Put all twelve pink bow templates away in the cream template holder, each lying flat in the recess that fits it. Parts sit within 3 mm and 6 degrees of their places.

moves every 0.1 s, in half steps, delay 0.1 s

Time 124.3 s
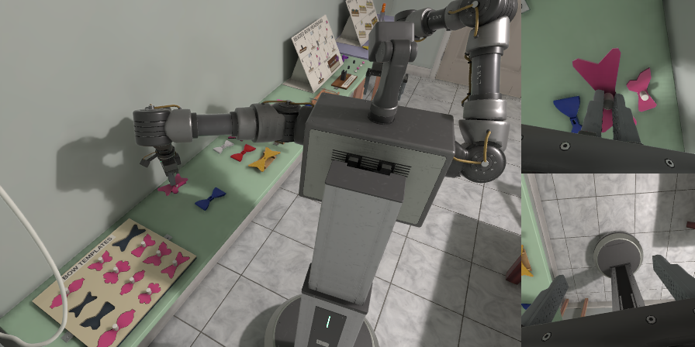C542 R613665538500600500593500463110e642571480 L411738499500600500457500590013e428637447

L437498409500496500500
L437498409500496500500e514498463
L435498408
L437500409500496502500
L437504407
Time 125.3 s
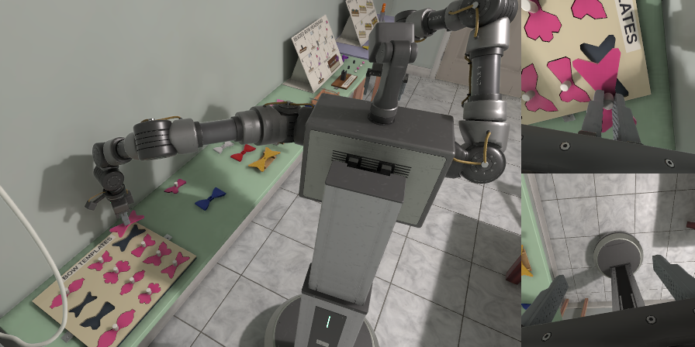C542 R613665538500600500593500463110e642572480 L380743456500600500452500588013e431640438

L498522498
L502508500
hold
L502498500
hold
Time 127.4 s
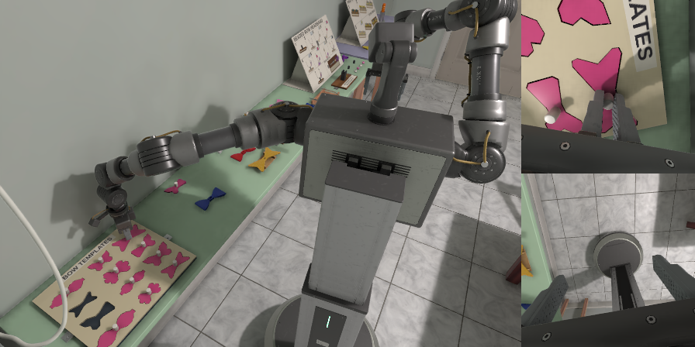C542 R613665538500600500593500463110e642572480 L379758455499600500452500588013e430654440

L502498500502500500519
hold
L500500498
hold
L500500500
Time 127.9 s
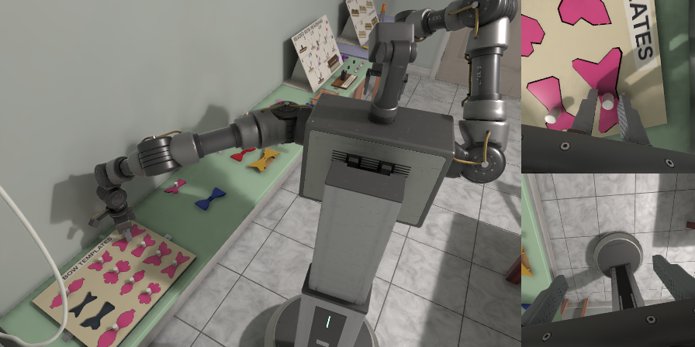C542 R613665538500600500593500463110e642572480 L379758454499600501452499588032e430654440

hold
L500496500
L500482500498500500500
L502466500
L506444508
L515430517
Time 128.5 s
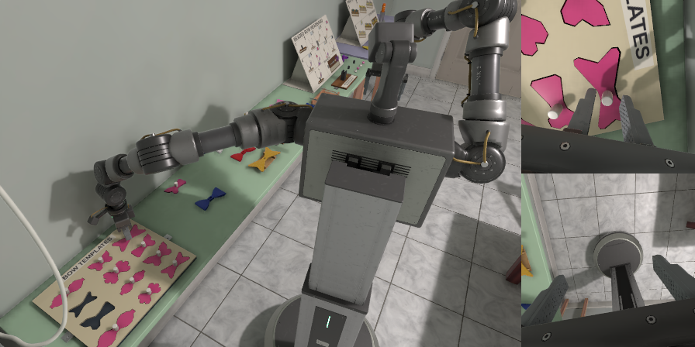C542 R613665538500600500593500463110e642572480 L379754455499600500452500588032e430648438

L532436540
L550452561500498500500
L563472581
L567488586
L567498590e495504512
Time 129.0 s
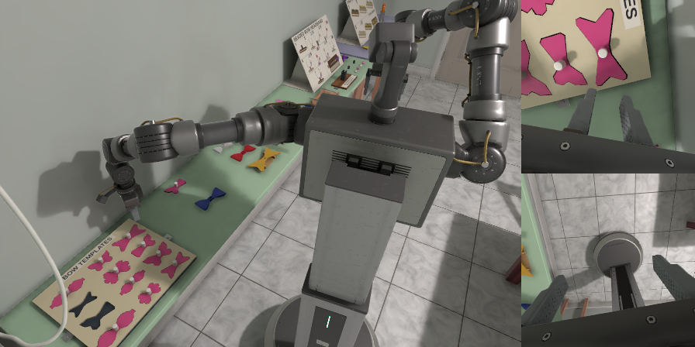C542 R613665538500600500593500463110e642572480 L389741466499600499451500587032e432639436

L567500590e491510519
L567500590502498498500e488512529
L567500590e484510539
L567502590e483514547
L565500592500498500500e481516559
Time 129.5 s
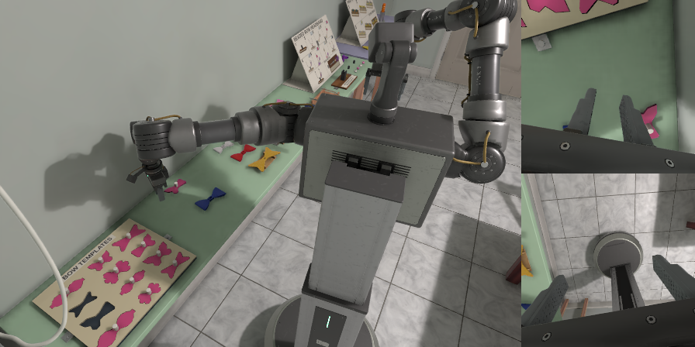C542 R613665538500600500593500463110e642572480 L407741490499600500450500587032e429640442

L563500593e482514567
L563500595e482516577
L563500591
L563498593500498498500
L563500595
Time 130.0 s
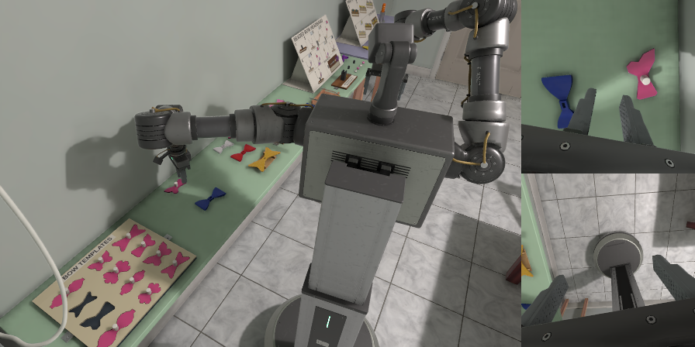C542 R613665538500600500593500463110e642572480 L426741516499600500449500586032e424644465

L559500595e495516594
L558500597e502520598
L556500597502498500500
L556500597
L556500597500498500500
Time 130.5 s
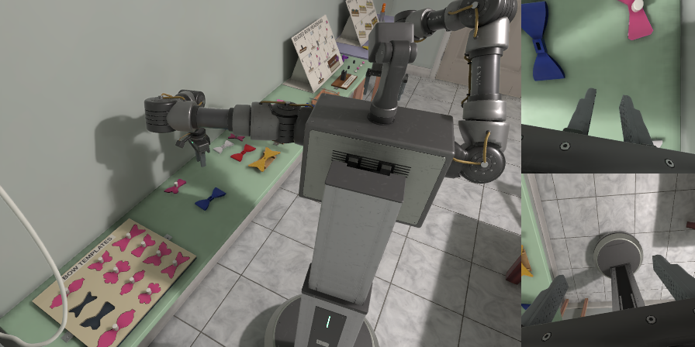C542 R613665538500600500593500463110e642572480 L442741542500600500448500585032e426648492

L552500597
L550500599
L548500601
L546498602502498500500
L544498600
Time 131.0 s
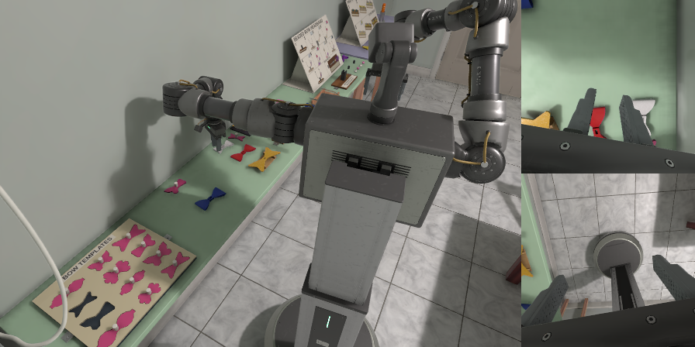C542 R613665538500600500593500463110e642572480 L454741565500600499447500585032e434650513

L544498604e559506595
L540500604e568502596
L538500606500498500500e577502592
L536506608
L532514602
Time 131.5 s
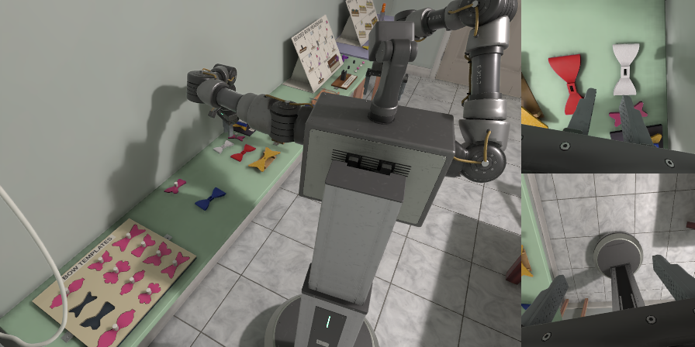C542 R613665538500600500593500463110e642571480 L466741592500600499446501584032e451652538

L525530589
L518546567502500502500
L508548538
L501540516
L496524502
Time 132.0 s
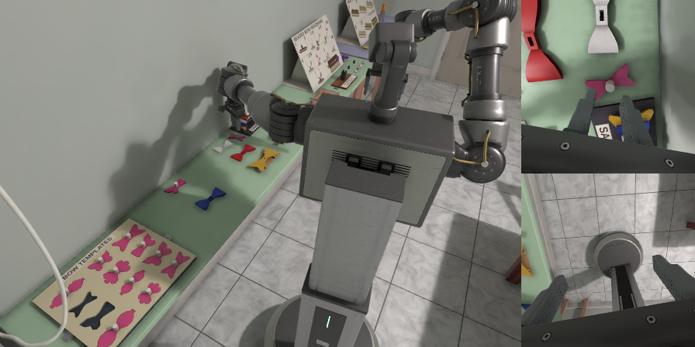C542 R613665539500600500593500463110e642572480 L472749613500600499446501584032e475659556

L498510498
hold
hold
L500508500
L500518500
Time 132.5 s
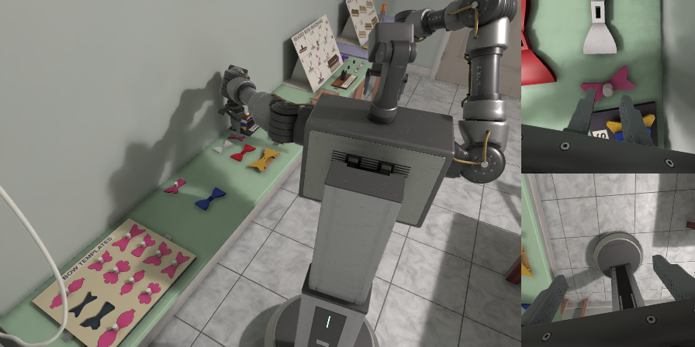C542 R613665538500600500593500463110e642572480 L472753613500600500446500584032e477661556

L500528498
L500532498
L500526500
L502518500500500500468
L500510500
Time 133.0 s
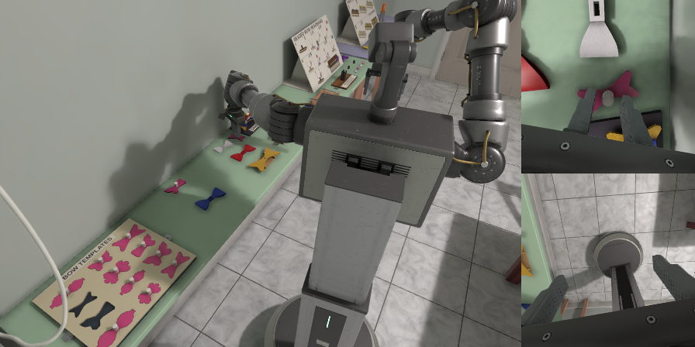C542 R613665538500600500593500463110e642572480 L472759613500600500446500584032e481666557

hold
L500502500
hold
hold
hold
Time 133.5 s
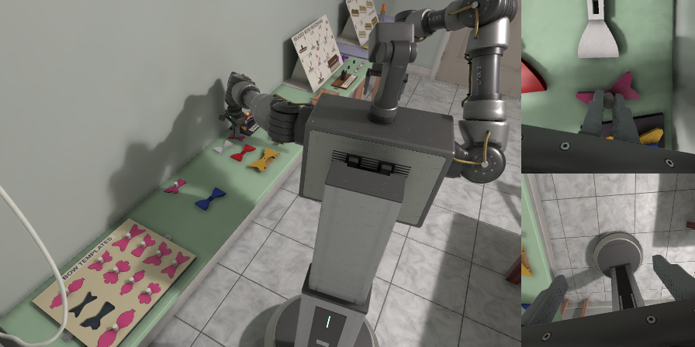C542 R613665538500600500593500463110e642572480 L472761613500600500446500584013e482667557

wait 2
L500484500
L500466498
L498440494500496500500
L495420486500492500500
L486416465500488500500e424436462
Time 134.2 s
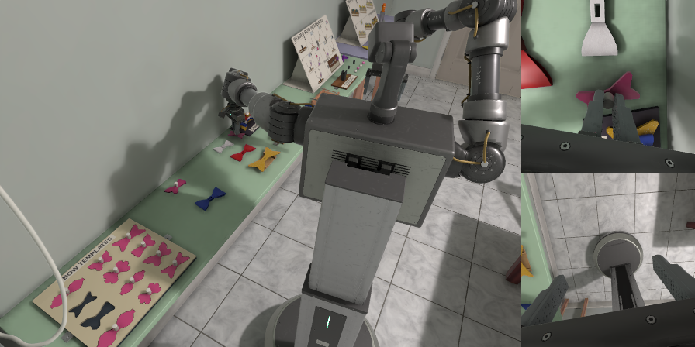C542 R613665539500600500593500463110e642572480 L472754613500600500445500583013e477662556

L479428441500484500500e409436447
L469454418498482500500e406454431
Re498500498 L463476404498480498500e407476419
L458492398498478498500
L454496398500478498500
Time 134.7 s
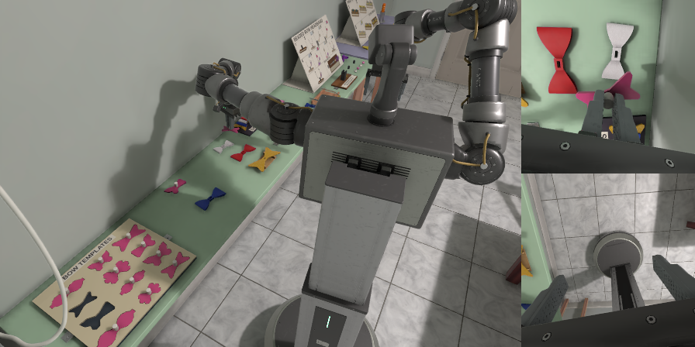C542 R613665538500600500593500463110e642572479 L465739597499600500433499575013e454650541

L452502399498478500500
L452500401498476500500
L452500401500476500500
L450498403500476500500
L446498403500476500500
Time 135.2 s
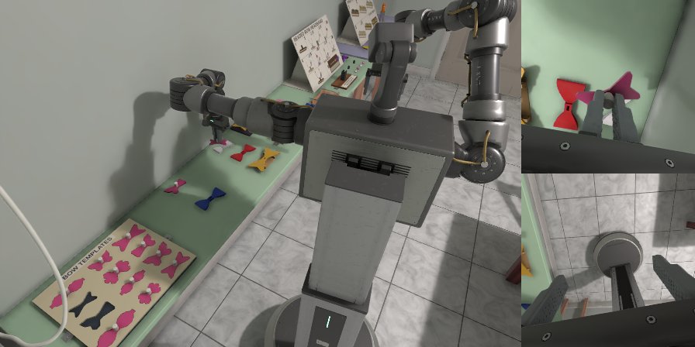C542 R613665538500600500593500463110e642572480 L452738571500600500419500559013e435650517

L447500405498476498500
L447502405498474498500e471488405
Re502500500 L447500407500474500500e479472409
L445498407500476502500
L445498407500476500500
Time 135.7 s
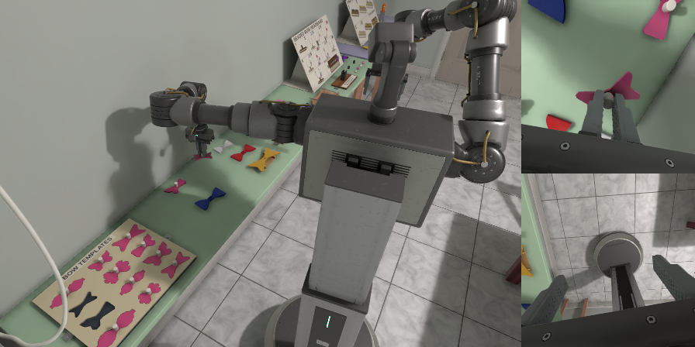C542 R612665538500600500593500463110e642572480 L436738543500600500407500537013e425646486

L445498407500476500500
L443500405500474500500
L443500407500476500500e503492412
L443500405500476500500
L443500407500476500500
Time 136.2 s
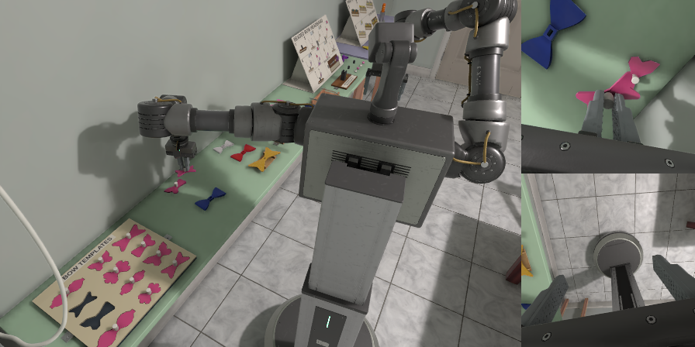C542 R613665538500600500593500463110e642572480 L420738519500600500401500515013e425642462

L445498407498476500500
L445498407498476500500e514496433
L445500407500478500500
L443500407500480502500
L445500405500480502500
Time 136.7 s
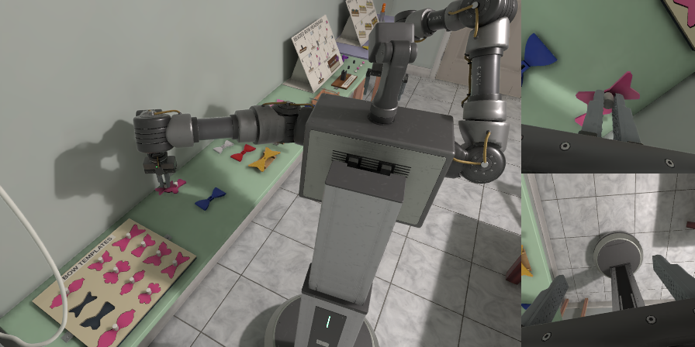C542 R613665538500600500593500463110e642572480 L405738495500600500400500494013e428640445

L449498411500482500500
L455498418500484500500
L467498440500488500500
L478500461498492502500
L489500481
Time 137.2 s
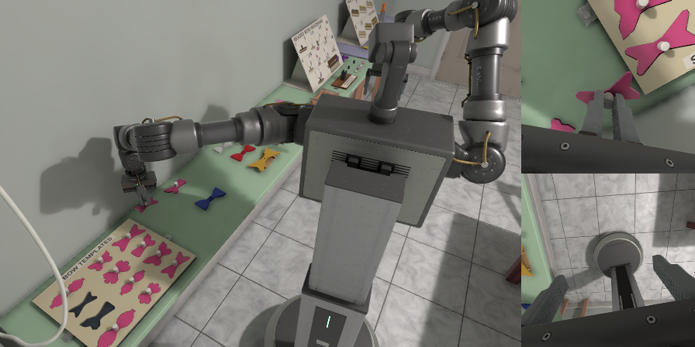C542 R613665538500600500593500463110e642572480 L394738476500600500402500481013e431639437

hold
L500500500500500500500
hold
B499500500
B493500502
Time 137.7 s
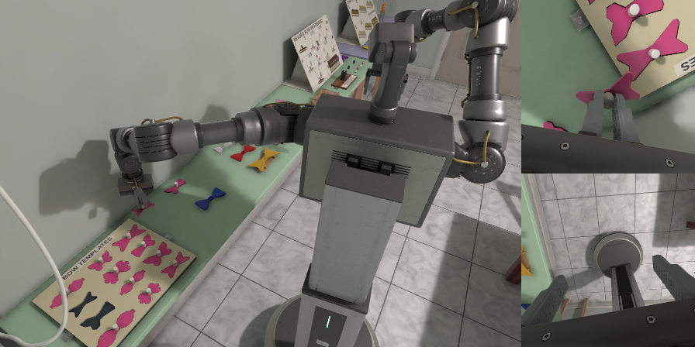C542 R613665538500600500593500463110e642572480 L392738473500600499402500479013e431639437

B482500506
B469500511
B457499516
B446499520
B440499521
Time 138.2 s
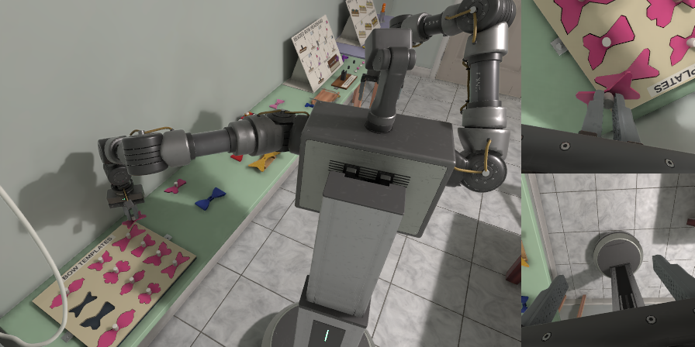C542 R602666524500600500594500467110e633572466 L384738450500600499403499475013e425639414

B436499521
R502500500 L502498500 B435498522
L502498502500500500500 B436498521
L502498500 B442499518
B448499515
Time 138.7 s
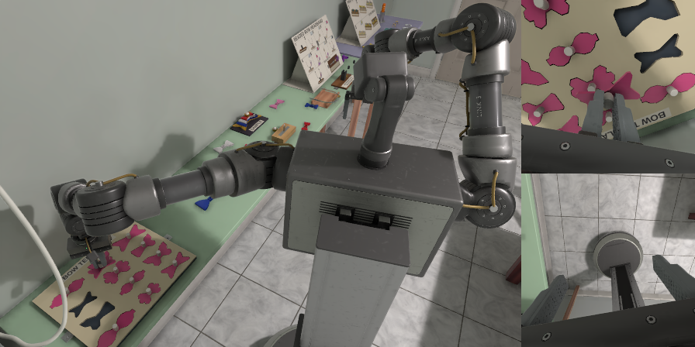C542 R583665493500600500597500474110e619572439 L372738403500600500405500468013e415639371

L502498504 B458499513
B470499510
R505504510 B483500504
hold
hold
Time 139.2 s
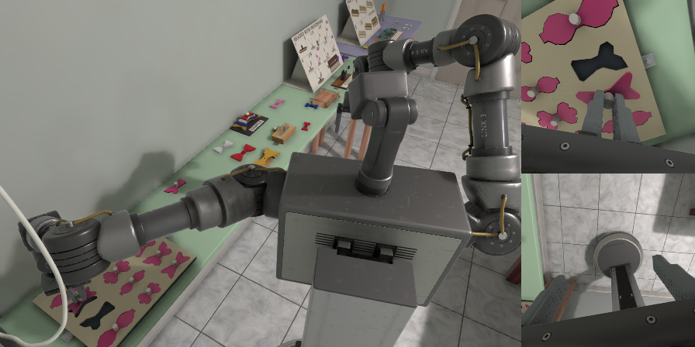C542 R576665480500600500597500477110e614572427 L368738383500600500406500465013e412639353

hold
hold
hold
hold
hold
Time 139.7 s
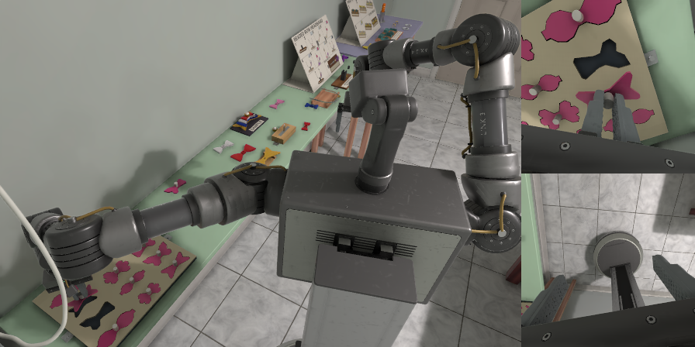C542 R577665481500600500597500477110e614572427 L368738384500600499406500465013e412639354

hold
hold
hold
L492500504
L483502511
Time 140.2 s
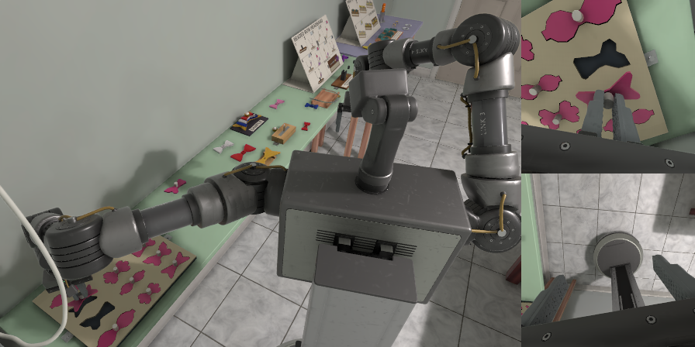C542 R577665481500600500597500477110e614572427 L368738385500600499406500465013e412639354

L471510520
L463520524
L467532522
L477542515
L490538507
